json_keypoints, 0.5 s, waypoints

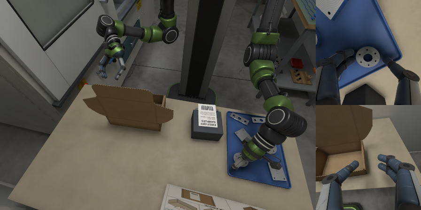R 454 -395 957, 82 0 -57, 0 -100 0, 44, tips 0 -31 145, 12 30 147, -12 30 147. L 659 217 821, -1 0 -100, 79 -62 -1, 66, tips 0 42 146, 12 -41 147, -12 -41 147. Base. Camera 916 -29 1472, -55 -18 -82, -25 97 -4
{"right": {"points": [355.5, -395.0, 1025.6, 453.9, -363.4, 956.7, 453.7, -427.2, 956.7], "thumb": [0.0, -31.0, 145.4], "index": [11.5, 29.7, 146.8], "middle": [-11.5, 30.0, 146.5]}, "left": {"points": [660.1, 216.4, 940.5, 693.1, 190.3, 820.2, 625.5, 243.6, 820.9], "thumb": [0.0, 42.1, 145.5], "index": [11.5, -41.1, 146.8], "middle": [-11.5, -41.0, 146.7]}, "base": [0.0, 0.0, 0.000]}

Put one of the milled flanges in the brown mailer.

{"right": {"points": [356.1, -395.0, 1025.5, 454.5, -363.2, 956.6, 454.3, -427.4, 956.6], "thumb": [0.0, -31.0, 144.9], "index": [11.5, 30.1, 146.9], "middle": [-11.5, 30.0, 147.1]}, "left": {"points": [660.9, 216.1, 937.8, 685.1, 196.2, 817.3, 632.8, 237.5, 818.4], "thumb": [0.0, 29.8, 145.4], "index": [11.5, -29.3, 146.8], "middle": [-11.5, -29.0, 146.7]}, "base": [-0.1, -0.2, 0.000]}
